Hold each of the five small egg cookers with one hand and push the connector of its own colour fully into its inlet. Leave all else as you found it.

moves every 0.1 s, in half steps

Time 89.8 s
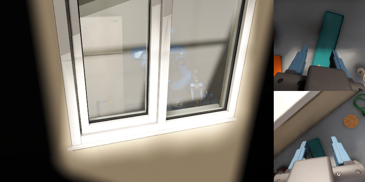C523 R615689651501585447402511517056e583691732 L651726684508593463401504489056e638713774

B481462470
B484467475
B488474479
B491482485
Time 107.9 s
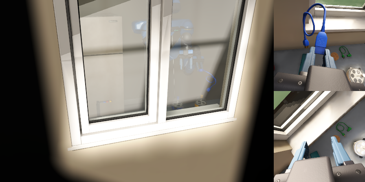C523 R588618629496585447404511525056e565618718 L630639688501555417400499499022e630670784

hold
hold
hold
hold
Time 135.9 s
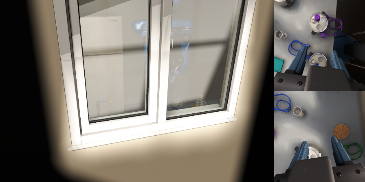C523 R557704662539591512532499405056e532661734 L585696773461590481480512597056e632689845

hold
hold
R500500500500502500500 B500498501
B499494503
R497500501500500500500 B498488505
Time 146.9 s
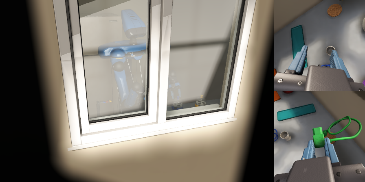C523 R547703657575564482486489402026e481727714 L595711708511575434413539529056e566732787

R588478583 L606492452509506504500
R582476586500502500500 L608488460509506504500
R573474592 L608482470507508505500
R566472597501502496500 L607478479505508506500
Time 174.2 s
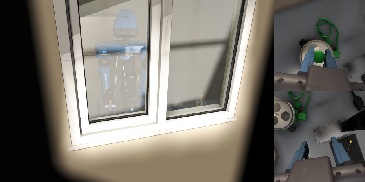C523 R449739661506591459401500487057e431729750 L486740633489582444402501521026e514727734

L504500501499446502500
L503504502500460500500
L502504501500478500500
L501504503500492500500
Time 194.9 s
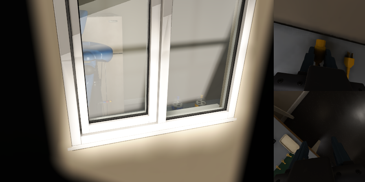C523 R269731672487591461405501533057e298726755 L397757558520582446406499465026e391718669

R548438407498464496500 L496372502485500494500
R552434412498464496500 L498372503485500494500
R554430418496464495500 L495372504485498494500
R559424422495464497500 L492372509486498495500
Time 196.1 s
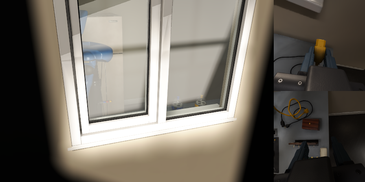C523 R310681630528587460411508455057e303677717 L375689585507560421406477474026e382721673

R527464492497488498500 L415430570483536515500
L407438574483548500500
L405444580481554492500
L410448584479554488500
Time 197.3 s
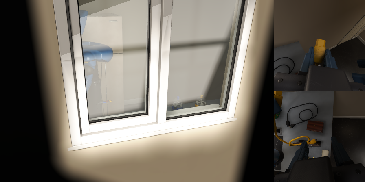C523 R313677629531587461414508450057e304674716 L344668614459542419409483538026e374722677

hold
hold
hold
hold
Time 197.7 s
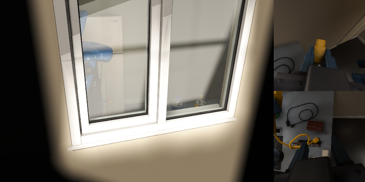C523 R313677629531587461414508450057e304674716 L344668614459542419409483538026e374722677

hold
hold
hold
hold
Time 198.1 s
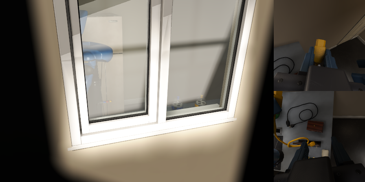C523 R313677629531587461414508450057e304674716 L344668614459542419409483538026e374722677

hold
hold
hold
hold
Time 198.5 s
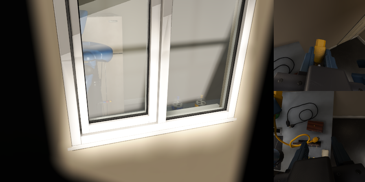C523 R313677629531587461414508450057e304674716 L344668614459542419409483538026e374722677

hold
hold
hold
hold
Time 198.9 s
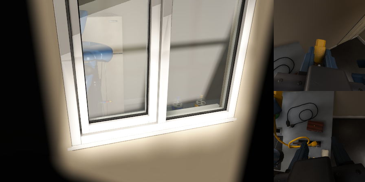C523 R313677629531587461414508450057e304674716 L344668614459542419409483538026e374722677

hold
hold
hold
hold
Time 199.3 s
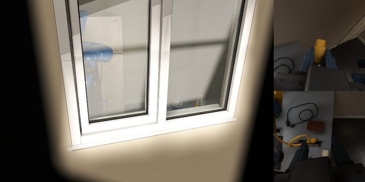C523 R313677629531587461414508450057e304674716 L344668614459542419409483538026e374722677

hold
hold
hold
hold
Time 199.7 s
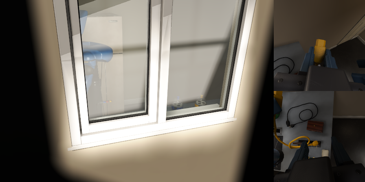C523 R313677629531587461414508450057e304674716 L344668614459542419409483538026e374722677

hold
hold
hold
hold
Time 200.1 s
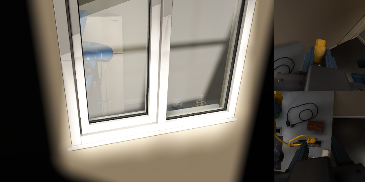C523 R313677629531587461414508450057e304674716 L344668614459542419409483538026e374722677

hold
hold
hold
hold
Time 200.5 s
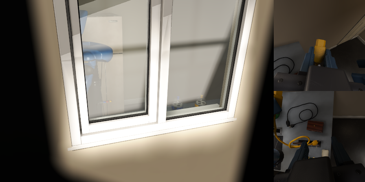C523 R313677629531587461414508450057e304674716 L344668614459542419409483538026e374722677

hold
hold
hold
hold
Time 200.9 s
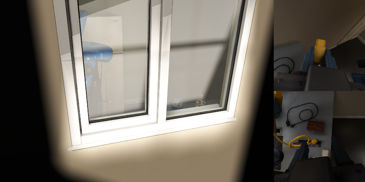C523 R313677629531587461414508450057e304674716 L344668614459542419409483538026e374722677

hold
hold
hold
hold
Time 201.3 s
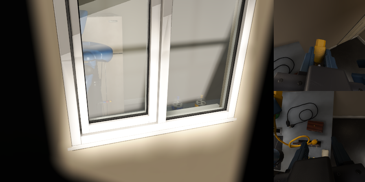C523 R313677629531587461414508450057e304674716 L344668614459542419409483538026e374722677

hold
B499500501
B493499507
B483498517
B472497527
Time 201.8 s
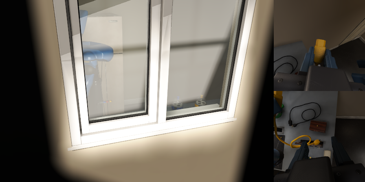C523 R320678630533587462416509447057e307674717 L352669617462542418408484535026e379722680

L510492510499502502500 B463496537
B454495545
B447493553
B442492558
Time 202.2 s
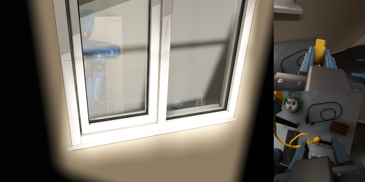C523 R357677643538587467424508435057e328673725 L389668634473542413404483521026e404722699

B438491563
B435490565
B435490565
B436491564
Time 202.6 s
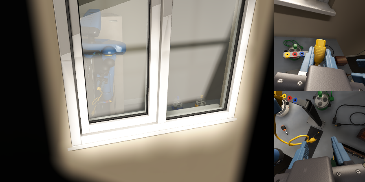C523 R399677668543587475439508421057e355673743 L433668666491541409401483502026e435722731

B440492561
B444492557
B451493550
B458495542
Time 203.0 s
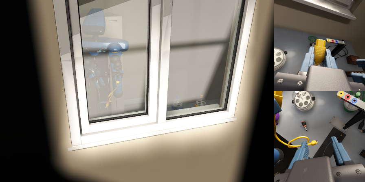C523 R431676695547587482452508412057e375674762 L464668699506541409402483486026e456722765

B467497533
B476498524
B487499514
hold
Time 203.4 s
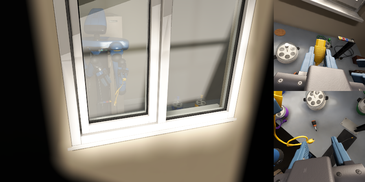C523 R441676707548587485458508410057e383674772 L475667713512541410404483480026e464722780

B501504502
B501509505
B500514509
B499519512
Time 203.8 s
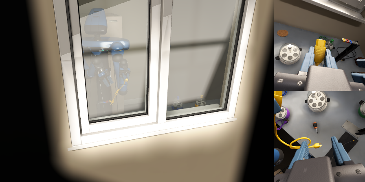C523 R448677705549586487460509409057e388674771 L481668712514542410404484477026e468722781

B499525515
B500529518
B500533520
B500537523
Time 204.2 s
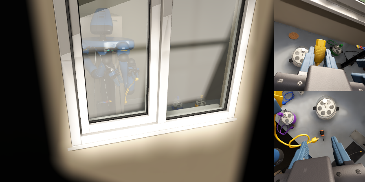C523 R471677708549586489465508407057e406674769 L504668716519542411405483472026e485722783

B500540526
B499544528
B499548530
B499550532
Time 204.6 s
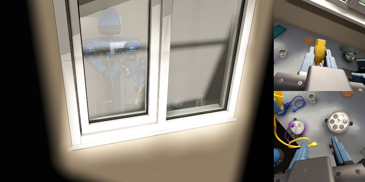C523 R504677713550586494474508404057e433674768 L537668724527541413408483464026e511722789

B499552534
B499555535
B499557536
B498558536
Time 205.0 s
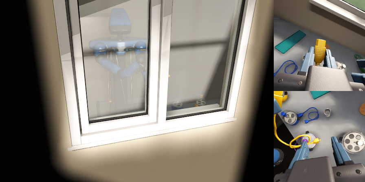C523 R545677723550587499484508402057e467673770 L576668737536542417413483454026e542722799

B498559537
B499560538
B499560538
B498559537
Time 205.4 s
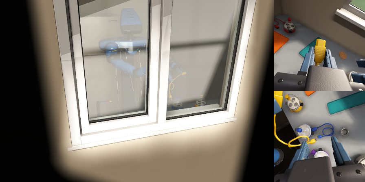C523 R587677739550587505496508400057e504673776 L616668757545542421419483444026e575722814

B498558537
B499557536
B499556535
B499554534
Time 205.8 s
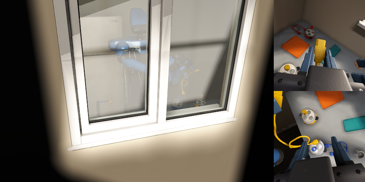C523 R625677758549587511507508401057e538673787 L651668780554542427425483436026e605722832

B499551533
B499548531
B499545529
B500541526
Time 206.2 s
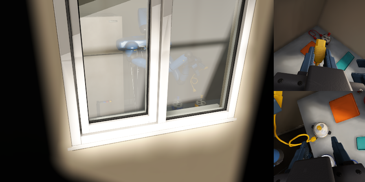C523 R654677778548587515516508402057e567673798 L679668802561542432432483429026e628722850

B500538524
B500534521
B500529519
B500525516
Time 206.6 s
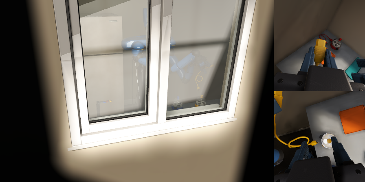C523 R674677793546587518523508403057e586673808 L697668818565542436436483425026e644722864

B500520513
B500515509
B500510507
B500506504
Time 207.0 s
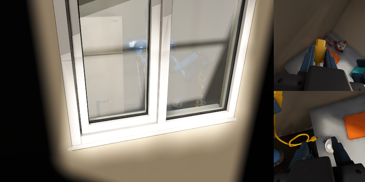C523 R681677800546587519525508404057e595673813 L704668825566542438439483423026e651722871

hold
hold
hold
hold
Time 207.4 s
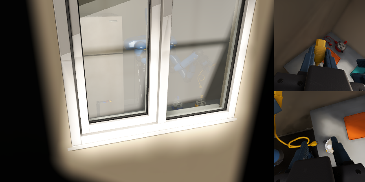C523 R681677799546586520525508404057e595673813 L703668825567542438439483423026e651722871

hold
hold
hold
hold
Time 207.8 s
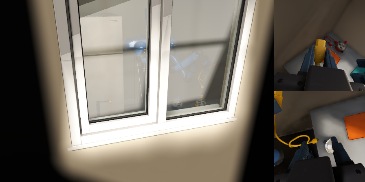C523 R681677800546587520525508404057e595674813 L704668825567542438439483423026e651722871

hold
hold
hold
hold
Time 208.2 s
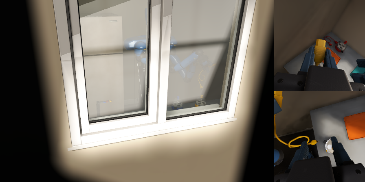C523 R681677799546587520525508404057e595674813 L704668825567542438439483423026e651722871

hold
hold
hold
hold
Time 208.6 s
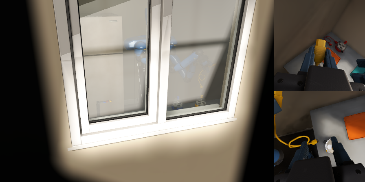C523 R681677799546587520525508404057e595674813 L704668825567542438439483423026e651722871

hold
hold
hold
hold
